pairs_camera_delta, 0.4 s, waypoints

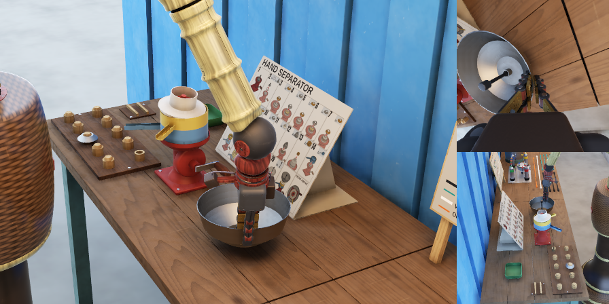R 40 179 1618, -3 74 67, 5 67 -74, 5. Camera 956, 1 -89 -45

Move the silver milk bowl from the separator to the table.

position x=+0 y=+17 z=+9 rotation rx=+0.4 ry=+0.1 rz=-0.2 grip=-5
